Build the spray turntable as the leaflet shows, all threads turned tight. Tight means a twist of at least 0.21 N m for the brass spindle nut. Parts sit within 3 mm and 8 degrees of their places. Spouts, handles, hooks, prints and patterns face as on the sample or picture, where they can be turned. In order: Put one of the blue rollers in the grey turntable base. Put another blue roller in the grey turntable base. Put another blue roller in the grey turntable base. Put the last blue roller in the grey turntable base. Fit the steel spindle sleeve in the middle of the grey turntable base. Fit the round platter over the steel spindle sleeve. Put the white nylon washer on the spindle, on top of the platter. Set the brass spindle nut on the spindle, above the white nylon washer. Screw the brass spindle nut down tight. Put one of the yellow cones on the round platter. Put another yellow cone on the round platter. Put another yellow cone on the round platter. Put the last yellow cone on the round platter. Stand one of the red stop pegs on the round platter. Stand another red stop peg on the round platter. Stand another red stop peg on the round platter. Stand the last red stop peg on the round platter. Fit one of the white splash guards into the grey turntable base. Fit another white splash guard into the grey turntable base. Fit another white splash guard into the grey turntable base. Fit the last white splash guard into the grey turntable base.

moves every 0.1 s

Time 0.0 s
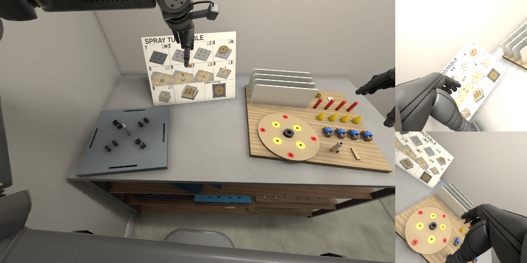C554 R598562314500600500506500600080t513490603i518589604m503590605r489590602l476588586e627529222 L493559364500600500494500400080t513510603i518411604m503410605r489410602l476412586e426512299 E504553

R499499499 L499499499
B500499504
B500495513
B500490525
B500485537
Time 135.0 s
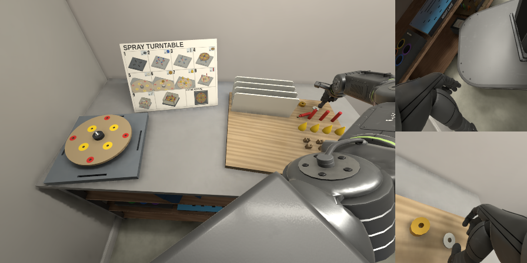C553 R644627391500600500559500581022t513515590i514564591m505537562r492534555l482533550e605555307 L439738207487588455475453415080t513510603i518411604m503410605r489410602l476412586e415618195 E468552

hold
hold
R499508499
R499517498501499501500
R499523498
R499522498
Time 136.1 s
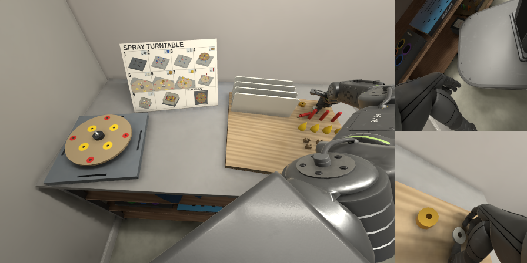C553 R644636391499600500558500582022t513515590i514564591m505537562r492534555l482533550e603560310 L439738207487588455475453415080t513510603i518411604m503410605r489410602l476412586e415618195 E468552

hold
Rt500504500i500495500
hold
Rt501504500i501495500
Rt501503500i501495500
Ri501495500
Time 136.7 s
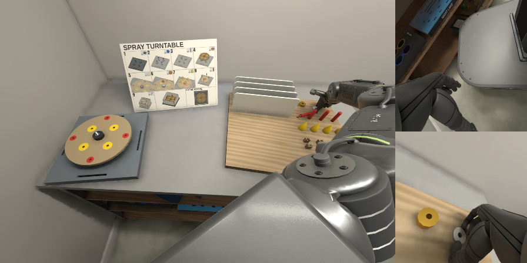C553 R644636391499600500558500581015t514520590i514558591m505537562r492534555l482533550e603560310 L439738207487588455475453415080t513510603i518411604m503410605r489410602l476412586e415618195 E468552

Rt500502500i500495500
Rt500499500i499500500
Rt500502499i500497498m500500499l500500499
Rt500503499m500500498r500500498l500500498
Rt500504499i501495498m500500497
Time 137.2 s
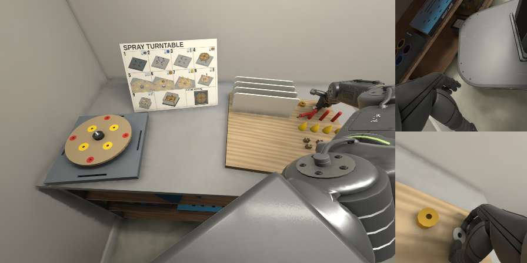C553 R644636391499600500558500581013t514520590i514555591m505537562r492534555l482533550e603560310 L439738207487588455475453415080t513510603i518411604m503410605r489410602l476412586e415618195 E468552

Rt500504499i501494498m500500497r500500497l501500498
Rt500505499i501493498m500500497l501500498
R499497499t500505498i501492497m500500497r500500498
R499494499t500506498r500500498l500500498
R499493499t500507497i502490496m500500497r500500498
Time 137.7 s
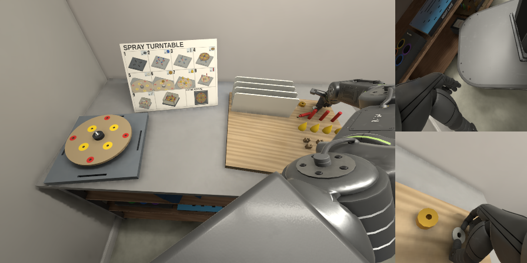C553 R644635391499600500558500581012t515521591i514555592m505537557r492534551l482533546e603559310 L439738207487588455475453415080t513510603i518411604m503410605r489410602l476412586e415619195 E468552

Rt500509497r500500498l500500498
hold
R500497499t500509496m500501498r500501498l500501498
hold
hold
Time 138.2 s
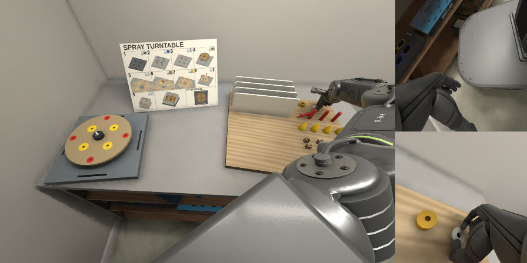C553 R643634391499600500558500581012t515521591i515555592m505538553r492534548l482534544e603559310 L439738207487588455475453415080t513510603i518411604m503410605r489410602l476412586e415618195 E468552

R500490498
R499480498r499501499l500501499
R497462498
R494447498500499500500
R489436498500497500500
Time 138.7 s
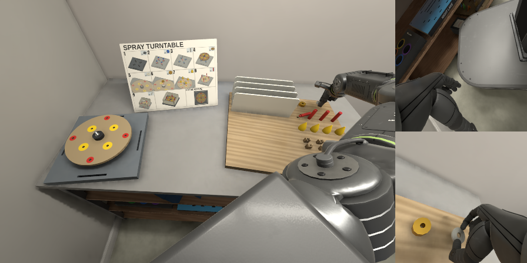C553 R643624391500600500558500582012t515521591i515555592m505538553r491535547l482535543e606553306 L439738207487588455475453415080t513510603i518411604m503410605r489410602l476412586e415618195 E468552

R481433498500495500500e514475475
R466443497500491500500e513479474
R451457496500488500500
R438474495500485500500
R430486494500483501500
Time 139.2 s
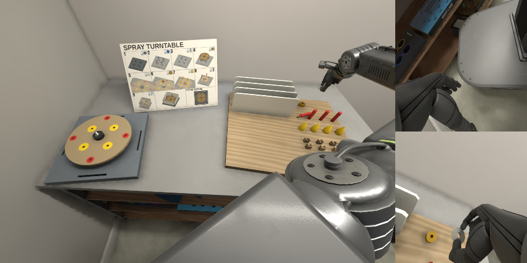C553 R629604390500600500547500588012t515521591i515555592m505538553r491535547l482535543e611544296 L439738207487588455475453415080t513510603i518411604m503410605r489410602l476412586e415619195 E468552

R426494493500481501500
R425497493500481501500
R425498492500481501500
R425498491500481501500
R424498491500481501500
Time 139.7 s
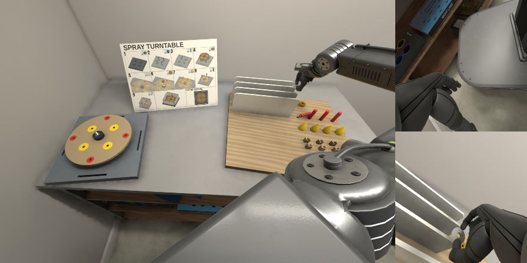C553 R600601388500600501524499597012t515521591i515555592m505538553r491535547l482535543e612541293 L439738207487588455475453415080t513510603i518411604m503410605r489410602l476412586e416619195 E468552

R424498490499480501500
R424498490499480501500
R424498489499481501500
R424498488500481501500
R425498487500481501500
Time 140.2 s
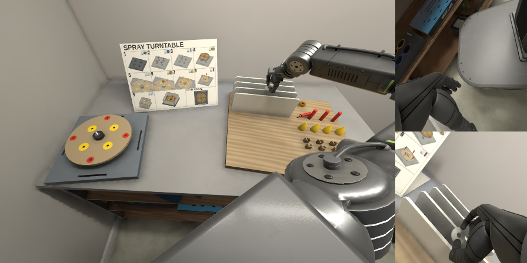C553 R569601383500600500497500600012t515521591i515555592m505538553r491535547l482535543e611544298 L439738207487588455475453415080t513510603i518411604m503410605r489410602l476412586e416619195 E468552

R426498487500481501500
R426498487500481501500
R426497486500481501500
R426497485500481501500
R427497485500481501500
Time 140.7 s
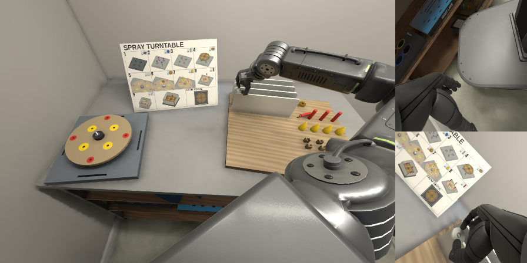C553 R539600378500600500471500596012t515521591i515555592m505538553r491535547l482535543e605551308 L439738207487588455475453415080t513510603i518411604m503410605r489410602l476412586e416619195 E468552

R427496484500481501500
R428496484500481500500e469523534
R428497483500481500500
R428497483500481500500
R428497482500481500500
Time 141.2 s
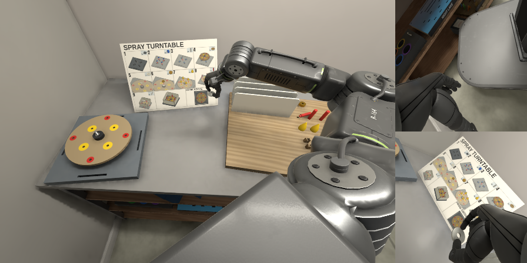C553 R510599372500600500447500584012t515521591i515555592m505538553r491535547l482535543e592561321 L439738207487588455475453415080t513510603i518411604m503410605r489410602l476412586e416618195 E468552

R428498481500481501500
R428498480500481501500
R428498480500481501500
R428498480500482501500
R429499479500482501500
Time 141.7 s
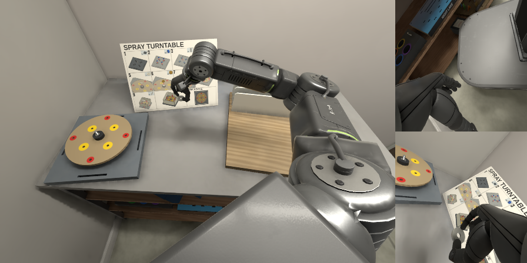C553 R481599364500600499426500567012t515521591i515555592m505538553r491535547l482535543e571568333 L440738207487588455475453415080t513510603i518411604m503410605r489410602l476412586e416618195 E468552

R429500479501482500500e441507516
R429501478501481500500
R429501478501481501500
R430503477500481501500
R431503476500482501500
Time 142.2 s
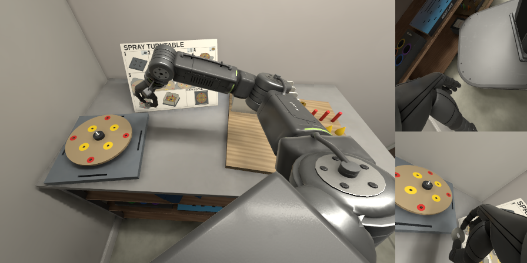C553 R452599355500600499411500546012t515521591i515555592m505538553r491535547l482535543e546571337 L440738207487589455475453415080t513510603i518411604m503410605r489410602l476412586e416619195 E468552

R431505475500482501500
R431506475501482501500
R431508476501482501500
R432511475501482501500e435497483
R434516475500482501500
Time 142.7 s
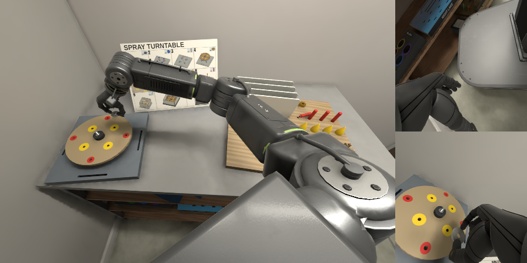C553 R427602346500600499403501524012t515521591i515555592m505538553r491535547l482535543e520572333 L440738207487589455475453415080t513510603i518411604m503410605r489410602l476412586e416619194 E468552

R438520476500483501500
R451526481500487501500
R467527487501491501500
R483521493
hold
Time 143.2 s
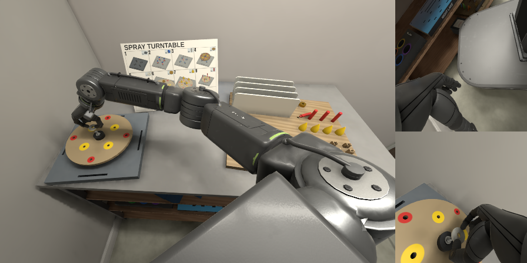C553 R405612337501600499400501504012t515521591i515555592m505538553r491535547l482535543e501573324 L440738207487589455475454415080t513510603i518411604m503410605r489410602l476412586e417619195 E468552

R499504499
hold
hold
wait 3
R503499501
R504499501
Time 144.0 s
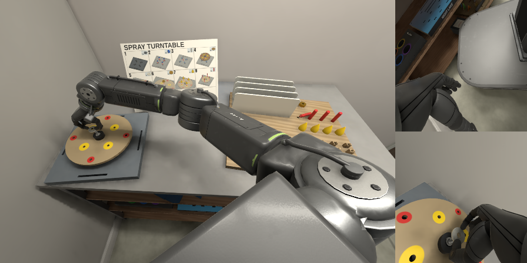C553 R404613337500600500400500503012t515521591i515555592m505538553r491535547l482535543e500573323 L440738207487589455475454415080t513510603i518411604m503410605r489410602l476412586e417619195 E468552

hold
hold
hold
R501504500
R501508500
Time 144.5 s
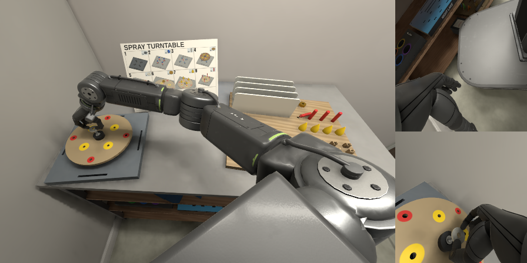C553 R405613338500600500400500504012t515521591i515555592m505538553r491535547l482535543e501573323 L440738207487589455475454415080t513510603i518411604m503410605r489410602l476412586e417619195 E468552

R501509500
R501508500
R501506500
R500506501
R500505501
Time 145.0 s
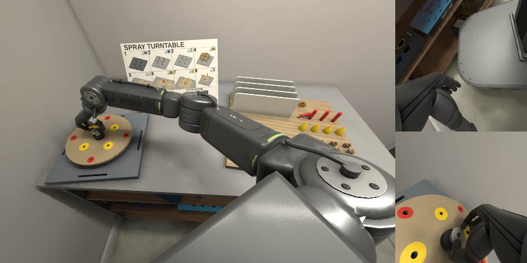C553 R405616338500600500400500503012t515521591i515555592m505538553r491535547l482535543e500575322 L440738207487589455475453415080t513510603i518411604m503410605r489410602l476412586e417619195 E468552

R501504500
hold
hold
hold
hold
R502501499
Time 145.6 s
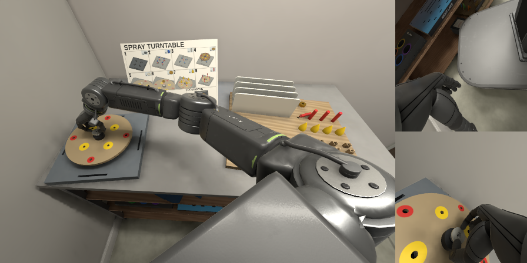C553 R404618338500600500400500504012t515521591i515555592m505538553r491535547l482535543e500575322 L440738207487589455475454415080t513510603i518411604m503410605r489410602l476412586e417619195 E468552

R502504499
R502506499
R502507500
R501506499
R501504499
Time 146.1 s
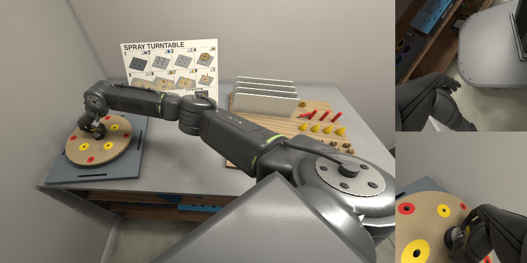C553 R405620338500600500400500504012t515521591i515555592m505538553r491535547l482535543e500577322 L440738207487589455475453415080t513510603i518411604m503410605r489410602l476412586e417619195 E468552

R501502499
hold
hold
hold
Rt499507497i501493497
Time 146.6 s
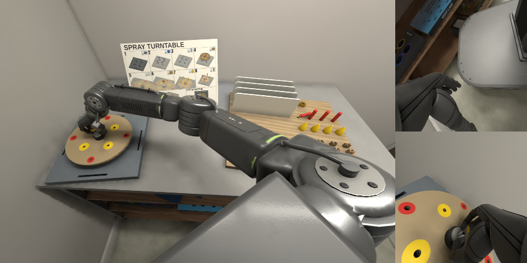C553 R404621338500600500400500503012t515521591i515555592m505538553r491535547l482535543e500577322 L440738207487589455475453415080t513510603i518411604m503410605r489410602l476412586e416619195 E468552

R501499500t500502499i500497499
Rt500499500i500501500
Rt500498500
Rt500497500i500502500
R502496499t499496500i499506500m500500502r500500501l500500501
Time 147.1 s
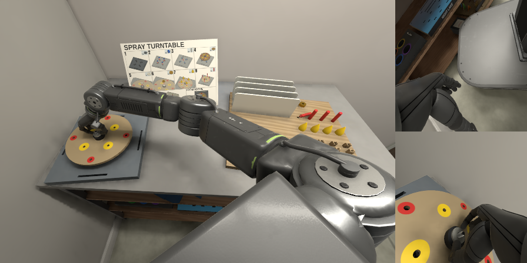C553 R404621338500600500400500503015t515520591i515556592m505538553r491535547l482535543e500577321 L440738207487589455475453415080t513510603i518411604m503410605r489410602l476412586e417619195 E468552

R502488499t499494500i499508499m500499505l500499503
R502478500m500499506r500499505l501497504
R502472500t499498500m500499506r500499504l500499503
R502472500m500500504
R502479500m500500503r500500502l500500501
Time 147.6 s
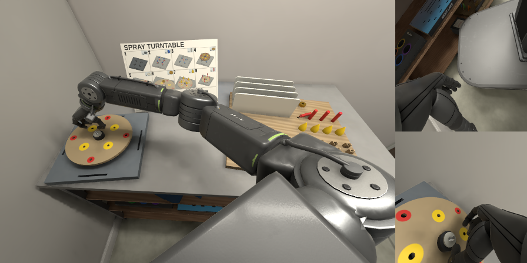C553 R405612338500600500400500504023t513514591i514564591m505536561r491534552l481534547e500574323 L440738207487589455475453415080t513510603i518411604m503410605r489410602l476412586e417619195 E468552

Rl501500501
R501495499r500500502l501500501
Rr500500502l500500501
Rl500500501
Rl500500501
Ri500501502m500500501r500500501
Rt501496506i500506508m499501510
